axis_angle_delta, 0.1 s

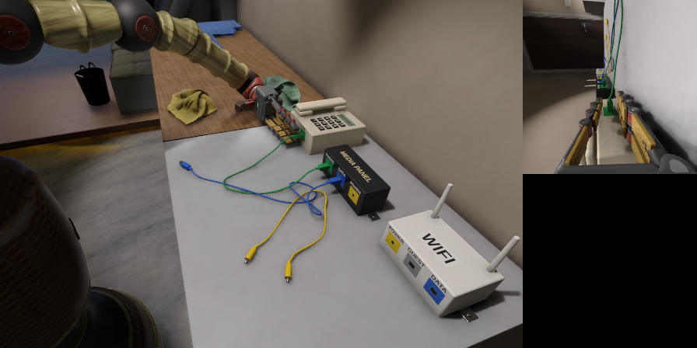R 755 -163 751, -23 -96 -14, 1 14 -99, 30. Camera 227 -643 1175, 51 58 -63, 76 -65 1

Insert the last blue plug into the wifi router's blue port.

position: 0.2 1.0 0.3; rotation: 0.29 0.96 -0.02 0.5
